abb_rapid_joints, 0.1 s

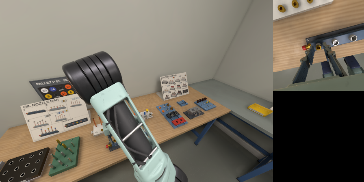R joints -37 31 -22 126 25 27 -4, 394 118 76, 0 0 -100, 0 -100 0, 33. Torso joints 404. Base. Camera 2 102 740, 77 -31 -55, -37 -93 0
MoveAbsJ [-37.4,30.5,-22.1,126.3,24.6,27.2,-4.3], vmax, fine, tool0;
g_MoveTo 33.1;
Set_torso [403.7];
Set_base [0.0,0.0,0.0];

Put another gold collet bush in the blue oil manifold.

MoveAbsJ [-38.9,28.8,-23.8,125.3,22.9,29.9,-2.5], vmax, fine, tool0;
Set_base [-0.1,-0.2,0.0];
